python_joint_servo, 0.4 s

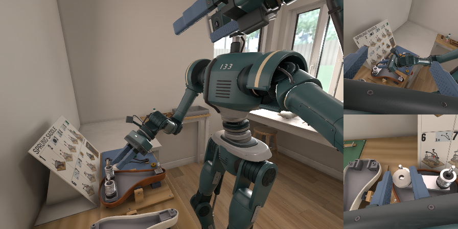R joints 27 5 -48 105 -8 -73 -142, 530 25 168, 80 22 -56, 26 -97 0, 31. L joints 47 59 14 118 -58 87 -10, 348 245 549, 37 -87 -32, -92 -38 -3, 110. Torso joints 484. Base. Camera 539 553 480, -36 -89 -28, -92 38 -2
right.servo_j([0.476, 0.095, -0.837, 1.825, -0.143, -1.272, -2.479])
right.gripper.move(0.031)
left.servo_j([0.820, 1.023, 0.246, 2.056, -1.016, 1.520, -0.168])
left.gripper.move(0.110)
torso.move(0.484)
base.move(0.000, 0.000, 0.000)

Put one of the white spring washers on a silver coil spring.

right.servo_j([0.485, 0.088, -0.831, 1.806, -0.130, -1.260, -2.476])
right.gripper.move(0.020)
